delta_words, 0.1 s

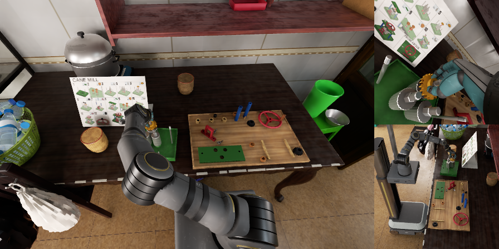R -188 636 505, 2 100 1, 9 -1 100, 19, tips 13 23 104, 18 52 105, 3 56 104. Base. Camera 1543, 0 79 61, 100 0 0

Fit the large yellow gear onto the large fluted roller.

R left 1 away 1 cw 4 close 15t501517495i500494498m501489496 B500500500
